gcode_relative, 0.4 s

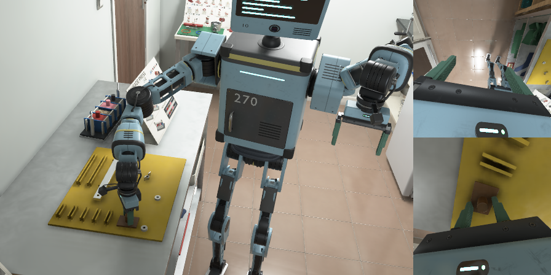R 551 -330 38, 0 -1 -100, -72 -69 1, 43. L 479 354 506, 0 0 -100, 0 -100 0, 110. Base. Camera 1564 244 1130, -81 -24 -54, -33 94 7

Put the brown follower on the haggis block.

T1 G91 G1 X-0.2 Y0.0 Z-0.8 A-0.4 B0.3 C0.0 S2.6
